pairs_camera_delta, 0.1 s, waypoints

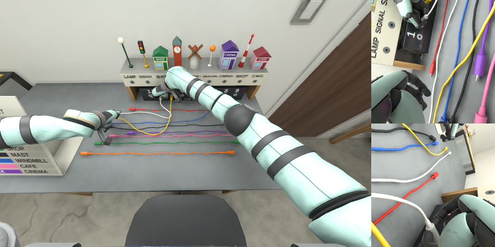R -130 -131 648, -1 20 98, -100 2 -2, 4, tips 17 27 89, 15 49 92, 5 38 52. L -324 0 548, -40 38 84, -34 78 -52, 29, tips 13 -11 91, 13 -68 91, 5 -36 62. Base. Head 0 46. Camera 501, 0 -55 -83

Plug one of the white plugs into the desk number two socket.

R: position x=+10 y=-3 z=-31 rotation rx=-0.2 ry=+0.1 rz=+0.3 grip=+18 thumb thumb_x=-3 thumb_y=-13 thumb_z=+2 index index_x=-2 index_y=+15 index_z=-2 middle middle_x=+0 middle_y=-2 middle_z=+6 | L: position x=+83 y=+9 z=-19 rotation rx=+0.0 ry=+17.4 rz=+26.3 grip=+1 thumb thumb_x=+0 thumb_y=+1 thumb_z=+0 index index_x=+0 index_y=-1 index_z=+0 middle middle_x=+0 middle_y=-1 middle_z=-1 | base forward=+0 left=-1 turn_left=+0.0 | head pan=+0.2 tilt=-0.1
